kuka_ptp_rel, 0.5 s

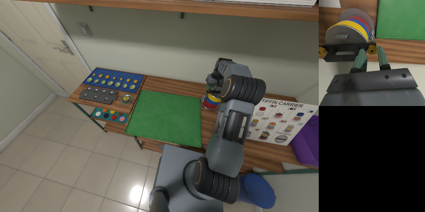R joints 4 47 68 0 65 159, 634 -39 182, 1 -1 -100, -29 96 -1, 30. Torso joints 547. Base. Head 14 55. Camera 9 184 744, 55 14 -82, 25 -97 0

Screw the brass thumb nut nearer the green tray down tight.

PTP_REL {A1 0.07, A2 -0.45, A3 0.49, A4 0.08, A5 -0.47, A6 -57.43}
